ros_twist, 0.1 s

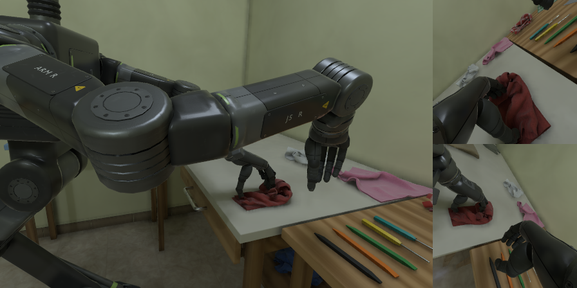R 608 -240 937, 0 0 -100, 53 85 0, 37, tips 15 21 124, 21 73 125, 4 73 125, -12 73 122, -28 75 109. L 551 -57 824, 16 3 -99, -96 -21 -17, 80, tips 14 5 122, 21 -91 126, 4 -91 125, -12 -91 122, -27 -92 108. Base. Camera 335 -689 1139, 14 96 -26, 99 -13 4

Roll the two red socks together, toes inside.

right_twist: {linear: {x: 0.000, y: 0.000, z: 0.000}, angular: {x: 0.00, y: 0.00, z: 0.00}}
right_gripper: {position: 0.037}
right_thumb: {thumb_x: 0.000, thumb_y: 0.000, thumb_z: 0.000}
right_index: {index_x: 0.000, index_y: 0.000, index_z: 0.000}
right_middle: {middle_x: 0.000, middle_y: 0.000, middle_z: 0.000}
right_ring: {ring_x: 0.000, ring_y: 0.000, ring_z: 0.000}
right_little: {little_x: 0.000, little_y: 0.000, little_z: 0.000}
left_twist: {linear: {x: 0.011, y: 0.002, z: -0.001}, angular: {x: -0.02, y: 0.07, z: 0.00}}
left_gripper: {position: 0.078}
left_thumb: {thumb_x: 0.000, thumb_y: -0.015, thumb_z: 0.005}
left_index: {index_x: 0.000, index_y: 0.000, index_z: 0.000}
left_middle: {middle_x: 0.000, middle_y: 0.000, middle_z: 0.000}
left_ring: {ring_x: 0.000, ring_y: 0.000, ring_z: 0.000}
left_little: {little_x: 0.000, little_y: 0.000, little_z: 0.000}
cmd_vel: {linear: {x: 0.000, y: 0.000}, angular: {z: 0.00}}
